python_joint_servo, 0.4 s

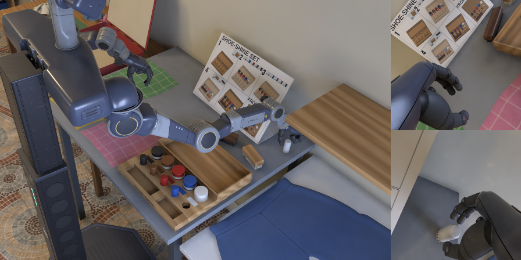R joints 12 61 -19 24 9 -48 13, 745 -293 54, 0 0 -100, 97 -23 0, 40, tips 15 20 124, 24 74 125, 6 74 125, -10 40 66, -22 39 60. L joints 83 62 -94 136 49 -75 31, 363 193 183, 0 -1 -100, -94 33 0, 35, tips 15 -22 125, 24 -71 125, 6 -72 126, -10 -40 66, -22 -39 60. Torso joints 664. Base. Camera -339 -1125 1290, 44 59 -67, 82 -57 4
right.servo_j([0.203, 1.073, -0.338, 0.417, 0.164, -0.832, 0.226])
right.gripper.move(0.040)
right.move_thumb(0.015, 0.020, 0.124)
right.move_index(0.024, 0.074, 0.125)
right.move_middle(0.006, 0.074, 0.125)
right.move_ring(-0.010, 0.040, 0.066)
right.move_little(-0.022, 0.039, 0.060)
left.servo_j([1.457, 1.076, -1.636, 2.379, 0.850, -1.314, 0.534])
left.gripper.move(0.035)
left.move_thumb(0.015, -0.022, 0.125)
left.move_index(0.024, -0.071, 0.125)
left.move_middle(0.006, -0.072, 0.126)
left.move_ring(-0.010, -0.040, 0.066)
left.move_little(-0.022, -0.039, 0.060)
torso.move(0.664)
base.move(0.000, 0.000, 0.000)

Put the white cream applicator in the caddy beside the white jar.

right.servo_j([0.203, 1.073, -0.339, 0.413, 0.163, -0.827, 0.227])
right.gripper.move(0.032)
right.move_thumb(0.015, 0.024, 0.124)
right.move_index(0.024, 0.070, 0.125)
right.move_middle(0.006, 0.070, 0.125)
right.move_ring(-0.009, 0.040, 0.066)
right.move_little(-0.021, 0.039, 0.059)
left.gripper.move(0.034)
left.move_middle(0.007, -0.072, 0.126)
left.move_little(-0.021, -0.039, 0.059)
